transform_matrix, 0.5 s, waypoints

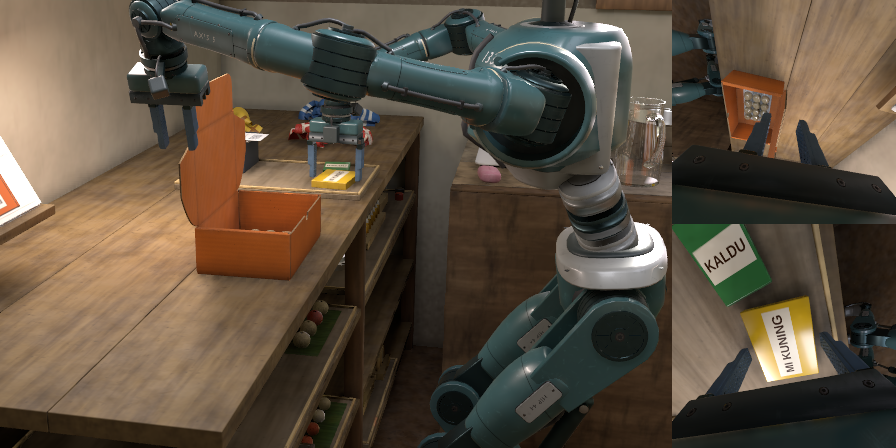R 477 -401 34, 1 1 -100, -100 9 0, 96. L 581 255 241, 1 -31 -95, 100 3 0, 36. Base. Camera 32 1606 552, 21 -93 -30, -98 -22 1
right matrix: -0.092 -0.996 0.005 0.477 -0.996 0.092 0.007 -0.401 -0.008 -0.005 -1.000 0.034; gripper: 0.096
left matrix: -0.024 1.000 0.011 0.581 0.951 0.027 -0.308 0.255 -0.309 0.003 -0.951 0.241; gripper: 0.036
base: 0.000 0.000 0.000

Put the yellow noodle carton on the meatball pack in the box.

right matrix: -0.093 -0.996 0.008 0.476 -0.996 0.093 0.008 -0.401 -0.009 -0.007 -1.000 0.027; gripper: 0.056
left matrix: -0.024 1.000 0.011 0.581 0.951 0.026 -0.309 0.255 -0.309 0.003 -0.951 0.241
